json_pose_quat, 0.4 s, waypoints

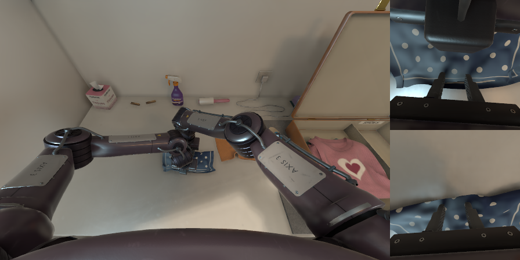R 527 37 14, -7 1 -100, -14 -99 0, 39. L 439 44 19, 21 -3 -98, -14 -99 0, 38. Base. Head 0 52. Camera 132 2 725, 62 0 -79, 0 -100 0
{"right": {"position": [0.527, 0.037, 0.014], "rotation": [0.003, -0.997, 0.070, 0.036], "gripper": 0.039}, "left": {"position": [0.439, 0.044, 0.019], "rotation": [0.008, 0.992, -0.070, 0.106], "gripper": 0.038}, "base": [0.000, 0.000, 0.000], "head": [0.002, 0.902]}

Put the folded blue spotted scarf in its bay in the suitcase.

{"right": {"position": [0.527, 0.037, 0.013], "rotation": [0.002, -0.997, 0.073, 0.033], "gripper": 0.038}, "left": {"position": [0.427, 0.047, 0.017], "rotation": [0.009, 0.992, -0.070, 0.102]}, "head": [0.003, 0.902]}
